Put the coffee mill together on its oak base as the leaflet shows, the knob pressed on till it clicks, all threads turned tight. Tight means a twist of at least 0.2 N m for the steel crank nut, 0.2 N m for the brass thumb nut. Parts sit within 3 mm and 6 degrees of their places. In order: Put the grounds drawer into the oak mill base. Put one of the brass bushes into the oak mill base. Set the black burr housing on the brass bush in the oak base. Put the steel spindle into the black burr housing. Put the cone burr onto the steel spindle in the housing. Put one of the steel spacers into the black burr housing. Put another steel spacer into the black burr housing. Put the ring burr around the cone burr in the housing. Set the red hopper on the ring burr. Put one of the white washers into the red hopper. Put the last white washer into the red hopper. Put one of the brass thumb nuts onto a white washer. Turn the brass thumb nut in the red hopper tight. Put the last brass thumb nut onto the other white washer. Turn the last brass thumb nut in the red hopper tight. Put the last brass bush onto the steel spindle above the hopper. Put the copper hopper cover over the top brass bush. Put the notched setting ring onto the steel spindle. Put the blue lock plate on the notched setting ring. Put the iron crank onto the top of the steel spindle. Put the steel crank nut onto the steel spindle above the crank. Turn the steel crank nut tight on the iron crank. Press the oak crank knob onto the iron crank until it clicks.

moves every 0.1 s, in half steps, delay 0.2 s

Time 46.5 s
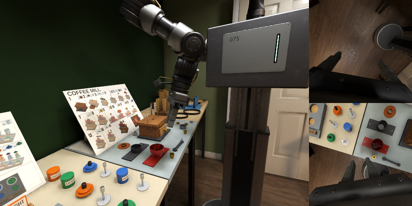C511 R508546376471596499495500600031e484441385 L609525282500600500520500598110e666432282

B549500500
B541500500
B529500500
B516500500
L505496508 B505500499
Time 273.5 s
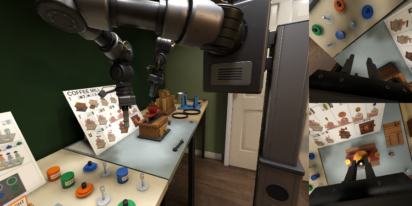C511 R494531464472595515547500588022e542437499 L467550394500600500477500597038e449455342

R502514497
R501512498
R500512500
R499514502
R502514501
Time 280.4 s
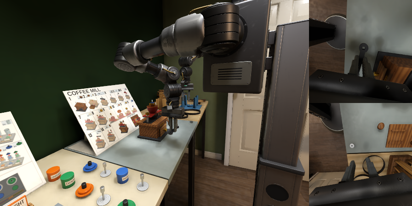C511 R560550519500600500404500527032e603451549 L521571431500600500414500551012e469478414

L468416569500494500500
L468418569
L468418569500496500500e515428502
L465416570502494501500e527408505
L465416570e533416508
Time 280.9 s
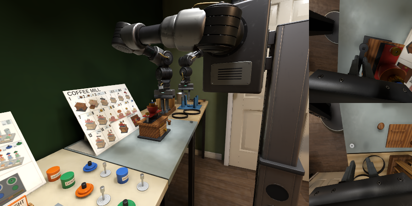C511 R560550519500600500404500527032e603451549 L512550449500600500412500548012e469458413

L466418568500496500500e530438508
L466422573500494500500e534450513
L464434572
L472474555
L481510535
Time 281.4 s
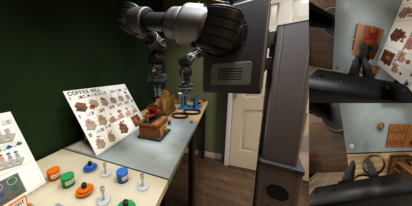C511 R560550519500600500404500527032e603451549 L503529468500600500410500544012e477439415

L494522515
L498510503
hold
hold
hold
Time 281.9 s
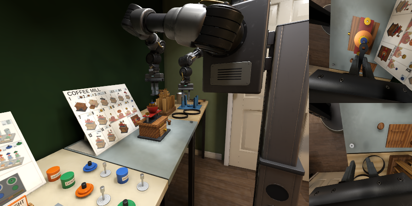C511 R559550519500600500404500527032e603451549 L500529474500600500410500544012e481439419

hold
L494514494499498497500
L489528487
L491530488
L497520493
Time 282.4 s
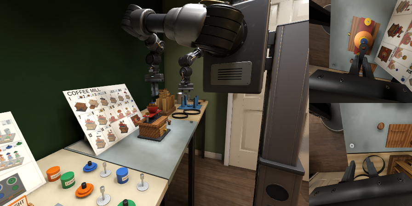C511 R560550519500600500404500527032e603451549 L499531474501600500410501543012e480440419

L501514498
L502514501
L502514501
L500512500
L500512500
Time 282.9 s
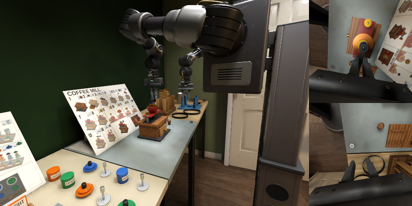C511 R560550519500600500404500527032e603451549 L499536473501600500410501543012e478444418

L500512500
L501508498
hold
hold
hold
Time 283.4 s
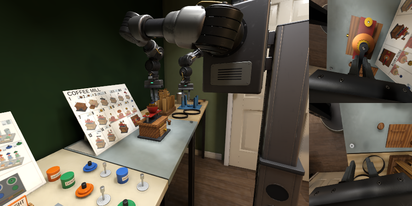C511 R560550519500600500404500527032e603451549 L499539473501600500410501543012e478447419

L498502499
L500504500
L500504500
hold
hold
L500500500500500500510
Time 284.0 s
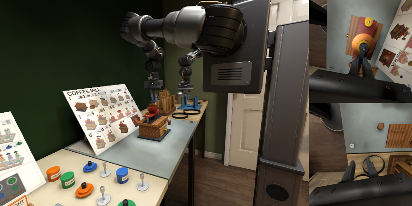C511 R560550519500600500404500527032e603451549 L499540473501600500410501543012e478447419

L500500500500500500509
hold
hold
hold
hold
hold
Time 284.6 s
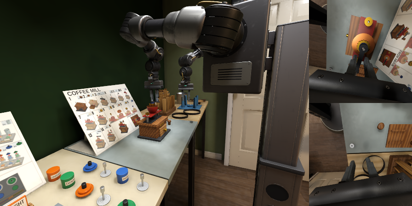C511 R560550519500600500404500527032e603451549 L499540473501600500410501543021e478447419

hold
R510538487500498500506 L500470500
R520576477e486564508 L496444495
R526596471500498500500e486588508 L479438473500504500500
R526594471500496500500e490590506 L457454447500506500500
R525596470e492584502 L440480425500508500500
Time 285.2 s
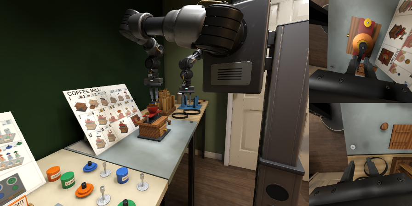C511 R562557516500600500403500526038e602457549 L498534472501600500410501543021e478443418

R519592472e490574497 L432500415500508500500e446488419
R515576479500498500500 L430512414500508500500e449496418
R512554488 L433514416500508500500e451500418
R507530497 L435516417500508500500e456504418
L433516416500508500500
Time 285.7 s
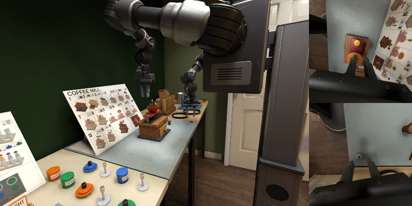C511 R567581510501600500403501524038e599478549 L483530455501600500413500549021e466438400

L432516415500508500500
R499498497 L432516415499508502500
L432518415497508501500
L434516419500508500500e481508419
L434516419500508500500e485506416
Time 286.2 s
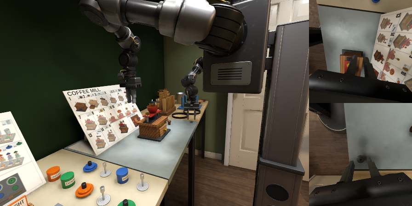C511 R568585509500600500403500523038e599481549 L466534433500600501417500555021e455440377

L436514420499508502500
L447512433
L461508451500502500500
L479504476
hold
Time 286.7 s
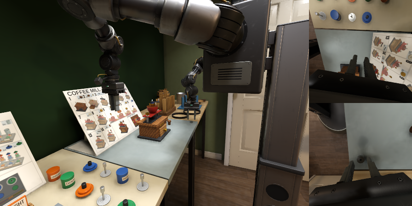C511 R568585509500600500403500523038e599481549 L449538412500600500420500561021e451443357

L500500500
hold
hold
R499518502502496501500
R501536503502492501500
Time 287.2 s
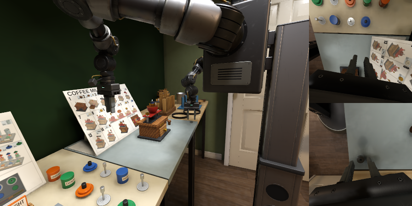C511 R568585509500600500403500523038e599481549 L447539409500600500421500561021e451444354

R503534502
R501520503
R500508500
hold
hold
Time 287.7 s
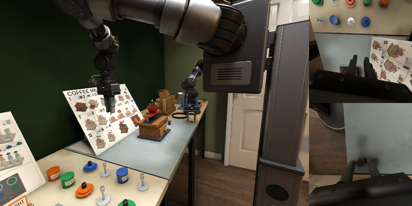C511 R568591510500600501402500520038e599485548 L447539409500600500421500561021e451443354

R500500500500500500477
hold
hold
hold
hold
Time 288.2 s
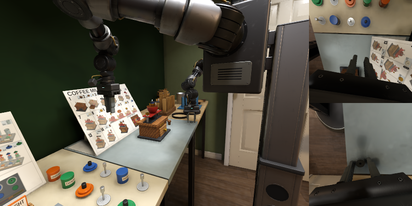C511 R568591510500600501402500520034e599485548 L446539409500600500421500561021e451443354

hold
hold
hold
R500470500500500500490
R495442497
R469430482
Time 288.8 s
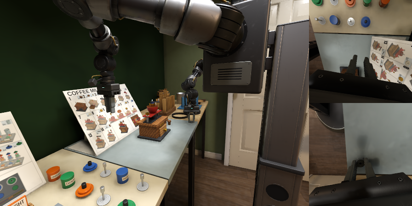C511 R568591510500600500402500520023e599485548 L447539409500600500421500561021e451443354

R444434465498500499500
R427438454e410450475
R423440454
R426440456
R429438455
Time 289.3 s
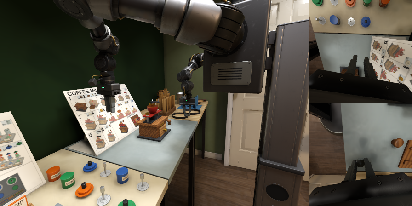C511 R556574503500600500402500520023e588474546 L447539409500600500421500561021e451443354

R429438455
R427438454
R425438453
R424440455
R426440456
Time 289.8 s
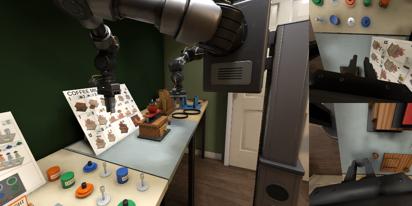C511 R537558491500600500402500520023e569462537 L447539409500600500421500561021e451443354

R429440455e449452444
R427438454
R427438454
R426438456
R427438454e462446431
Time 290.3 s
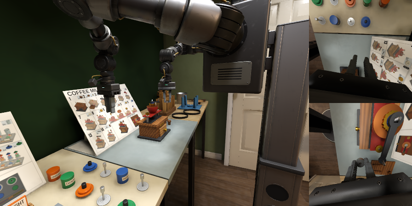C511 R518542479500600500402500520023e555450523 L447539409500600500421500561021e451443354

R427440454e464440423
R426444456e467450422
R441462462e471476439
R458482473
R477494488
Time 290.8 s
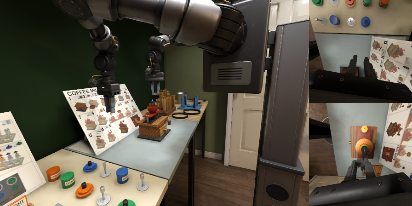C511 R499527468501600500402501520023e545437505 L446539409500600500421500561021e451443354

hold
hold
hold
R501500498
hold
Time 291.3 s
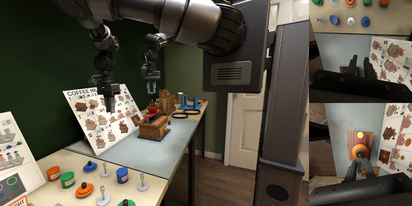C511 R495526465500600500402500520023e542436499 L447539409500600500421500561021e451443354

hold
R500500500
hold
hold
hold
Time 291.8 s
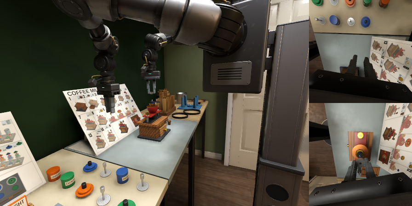C511 R494526465500600500402500520023e542436499 L446539409500600500421500561021e451443354

R501516498
R501532498
R501540498
R501536498
R501526498
R503516499
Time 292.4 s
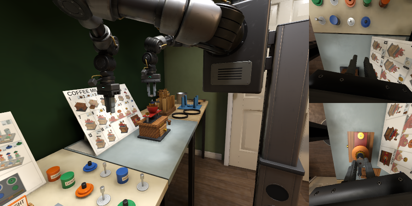C511 R495531465500600500402500520023e541440500 L446539409500600500421500561021e451443354

R502510501
R500508500
R500506500
hold
hold
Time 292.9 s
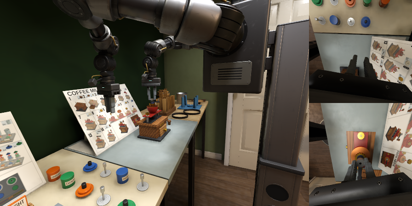C511 R495536465500600500402500520023e540443500 L447539409500600500421500561021e451443354

R500500500500500500510
hold
hold
hold
hold
hold
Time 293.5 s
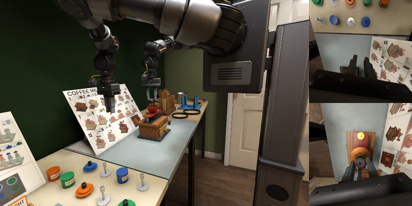C511 R495536465500600500402500520033e540443500 L446539409500600500421500561021e451443354

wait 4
R502500501
hold
hold
hold
R500482500
R502468504496500502509 L506498506500498500517
R515474525473506507500 L529492534500484500500
R528488551443514513500 L557486564500472500500
R536496573427516517500 L572482587499466502500e511486579
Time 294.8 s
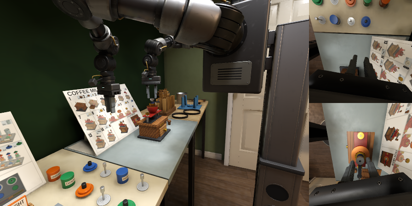C511 R495532465499600497402500520040e541441501 L447538410500600500419500559021e451443354

R541496580424518522500 L576480594497464501500e516484586
R538496574426518523500 L576480587500462500500e521486587
R532500563426516526500 L572482578500462500500
R523516551430516528500 L569484571501462498500
R519536546433516527500 L569484576501462498500
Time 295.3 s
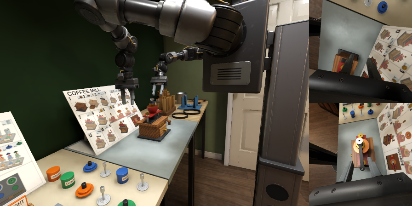C511 R504531483478577441406500535042e574460540 L466534432499600500405500531038e454440373

R514546536457512518500 L569484583500464500500
R508546521 L572484587500464500500e544494587
R501528505496500502500 L572484582500464500500e548496584
L566488572503466499500e549500578
R499500495500500500500 L554498558503478499500
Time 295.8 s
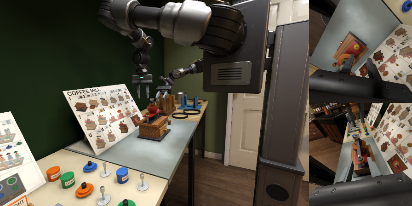C511 R508540492461546420410500543042e597485548 L484530453500600499400500498038e463439396

L538508541
L519510523500498500500
hold
L498500499
hold
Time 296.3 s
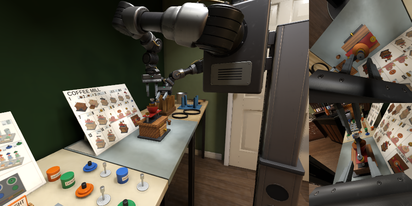C511 R508540492461545420410500543042e597486548 L495530464500600500401500484038e472441411

hold
hold
R490514473500502500500
R481528449500504500500
R482526452
